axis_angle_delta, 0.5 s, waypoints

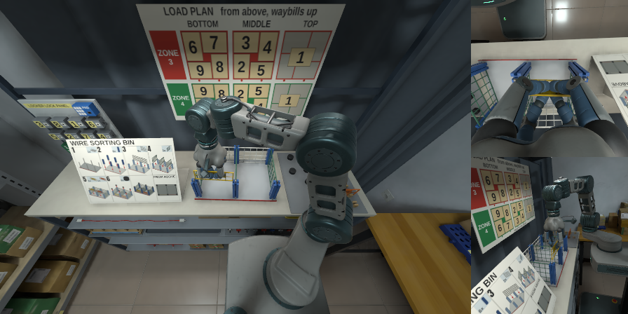R 360 256 1053, 0 0 -100, 72 70 0, 4, tips 0 -11 157, 11 0 156, 0 12 156, -12 0 156. Base. Camera 18 165 1552, 65 1 -76, 2 -100 0

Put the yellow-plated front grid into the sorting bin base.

position: -0.1 -0.4 -1.3; rotation: 0.02 0.01 1.00 0.3; gripper: 0.0; thumb: 0.0 1.8 -1.1; index: -2.5 -0.1 -1.7; middle: -0.1 -2.5 -1.7; ring: 2.7 -0.1 -1.8
base: 0.0 0.0 0.0
